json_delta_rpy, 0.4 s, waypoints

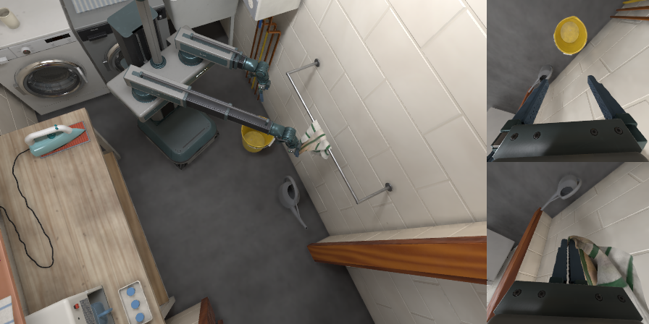R 890 207 926, 42 19 -89, -41 91 0, 3. L 485 366 906, 22 10 -97, -41 91 0, 80. Camera 889 -516 2547, -11 27 -96, 72 69 11

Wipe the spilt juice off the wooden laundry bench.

{"right": {"position": {"x": 0.5, "y": -0.2, "z": -7.0}, "rotation": {"roll": 0.0, "pitch": -0.1, "yaw": 0.0}, "grip": 0.07}, "left": {"position": {"x": -0.4, "y": 0.1, "z": -7.7}, "rotation": {"roll": 0.0, "pitch": -0.1, "yaw": 0.0}}}
